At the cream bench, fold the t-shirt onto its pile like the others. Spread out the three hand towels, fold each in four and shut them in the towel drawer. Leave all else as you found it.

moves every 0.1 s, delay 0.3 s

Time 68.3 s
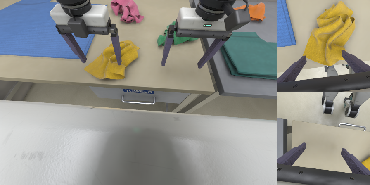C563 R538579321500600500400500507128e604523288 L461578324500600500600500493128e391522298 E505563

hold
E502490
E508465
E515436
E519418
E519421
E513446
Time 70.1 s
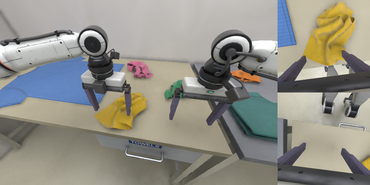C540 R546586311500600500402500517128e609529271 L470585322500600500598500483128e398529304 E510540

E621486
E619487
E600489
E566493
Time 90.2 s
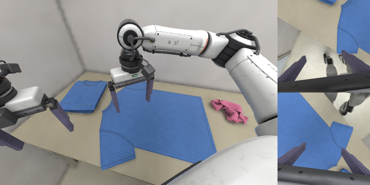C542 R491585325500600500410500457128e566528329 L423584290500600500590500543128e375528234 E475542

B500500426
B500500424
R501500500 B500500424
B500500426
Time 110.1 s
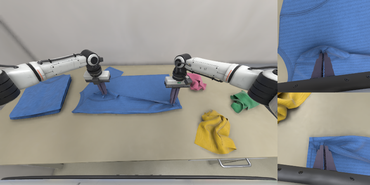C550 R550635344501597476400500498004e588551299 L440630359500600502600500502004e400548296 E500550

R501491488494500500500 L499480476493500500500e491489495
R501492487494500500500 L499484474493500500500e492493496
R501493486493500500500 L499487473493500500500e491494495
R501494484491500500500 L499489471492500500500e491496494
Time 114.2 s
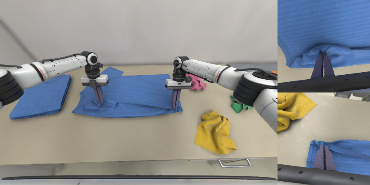C550 R552635335502592461400501498004e584553299 L438627340500597476600501502004e400548295 E500550

R500491485507500501500 L501484470500500500500
R500493483507500500500 L500490466
R501496481507500500500 L500493463500500500500
R501497480507500500500 L501495461501499500500
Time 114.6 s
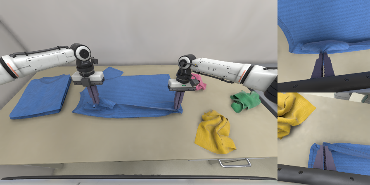C550 R552631330501596471400500498004e598548294 L438618329500597477600501502004e389542289 E500550

R501497480507500500500 L501497459
R501498480507500501500 L500498459500500499500
R502500481508500501500 L500501462
R502504481508500500500 L501508463500500500500
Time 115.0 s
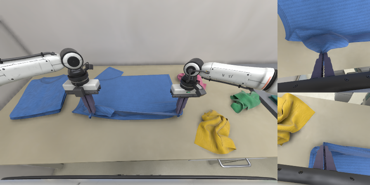C550 R552629321501598482400501498004e608545287 L438616312500598479600501502004e380541281 E500550

R501507481508500500500 L501514463e491504487
R501510482508500500500 L500519465e491504487
R502512482508500500500 L499523467
R502513482509500500500 L499524468
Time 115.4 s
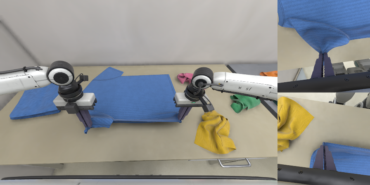C550 R553630313500600495400500498004e616545279 L439619295500598480600501502004e374542273 E500550

R502514482509500500500 L499524469
R502515483509500500500 L498526472
R502516484508500500500 L498526475
R501510490505500500500 L499516485
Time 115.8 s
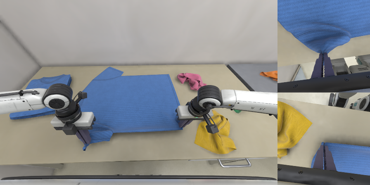C550 R554637304500599511400500498004e621548272 L438631279500598479600501502004e371546268 E500550

R501503497502500500500 L500505495
hold
hold
hold
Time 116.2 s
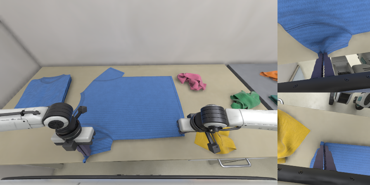C550 R554640300500598517400500498004e623550268 L438637274500598479600500502004e370549265 E500550

hold
R500503500498500500510
R501505500497500500528
R502504500497500500500
R503502500499500500540
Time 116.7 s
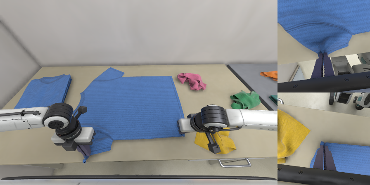C550 R554641300500599516400500498004e623550268 L438637274500598479600500502004e370549265 E500550

R503500500500500500526
R503500499500501500510
R502498500499505500500
R501494500499510501497
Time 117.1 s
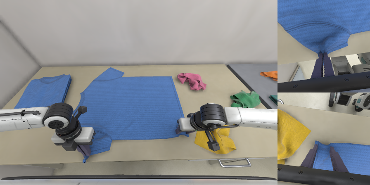C550 R556642300500599514400500498053e623550268 L438637274500598479600501502004e370549265 E500550

R500488501499514502500e500493501
R500483500498517502500
R501482500497517502500
R501484500498517502500
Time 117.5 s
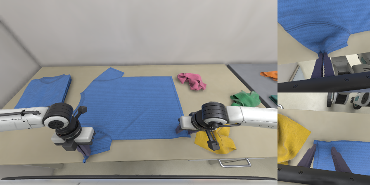C550 R556638300500599512401498515051e623549268 L438637274500598479600501502004e370549265 E500550

R501490500498517501500
R500495500498517501500
R501498501499517501500
R501500500499517501497
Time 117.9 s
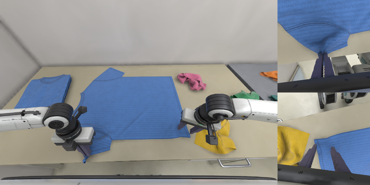C550 R556632300500600509409497541051e624547267 L438637274500598479600500502004e370549265 E500550

R501500500499517501497
R501501499499517501500
R502501499499517501500
R502501500499517501500
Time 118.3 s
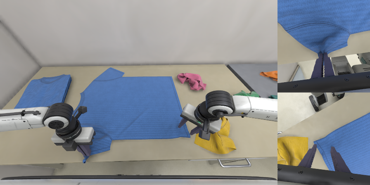C550 R557632300501600507421496561048e624547268 L438637274500598479600500502004e370549265 E500550

R502501500499517501500
R502501499498517500500
R502502499498517500500
R502502499499517501500
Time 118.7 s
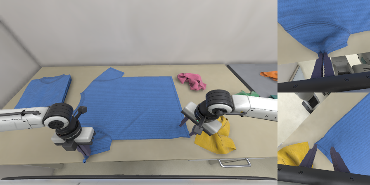C550 R557632300501600505440497580048e624548267 L438637274500598479600500502004e370549265 E500550

R503502499499517501500
R502503499499517501497
R502504499499517501497
R503504499499517501497e501499498
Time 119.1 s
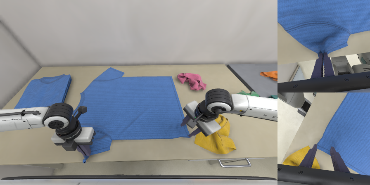C550 R559633300501600502464498593048e624549267 L438637274500598479600500502004e370549265 E500550

R503504499499517500500e501497500
R502504499499515500500e501500499
R501503500500509501500
R501501500500503500500
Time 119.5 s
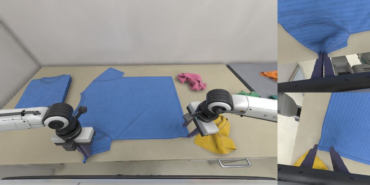C550 R560635299501600500490500599045e624549266 L438637274500598479600500502004e370549265 E500550

hold
hold
R502508500500500500494
R504515499
